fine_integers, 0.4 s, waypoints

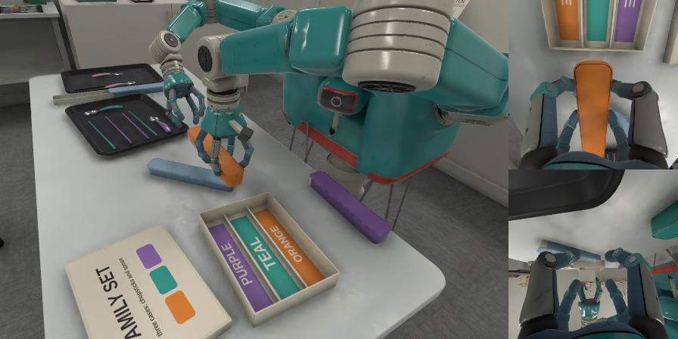R 400 -234 84, 1 74 -68, -69 49 53, 56, tips 0 -33 123, 31 0 123, 0 36 124, -36 0 123. L 420 13 97, -1 0 -100, 72 70 -1, 57, tips 0 35 123, 35 0 122, 0 -35 122, -35 0 122. Base. Camera 663 496 455, -45 -68 -57, -85 52 6
40034,-23431,8416,-9752,24383,10692,5629,0,-3350,12333,3132,0,12348,0,3619,12356,-3636,0,12300,41985,1300,9746,-12208,-28826,82,5663,0,3498,12264,3527,0,12212,0,-3505,12210,-3528,0,12213,0,0,0

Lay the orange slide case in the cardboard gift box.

36258,-32208,8638,-8496,28671,5222,8180,0,-4753,12312,4792,0,12315,0,4772,12345,-4854,0,12276,45387,11714,9585,-12074,-28942,92,4262,0,930,11272,-239,-200,10331,200,284,10416,166,-300,10321,28,0,0
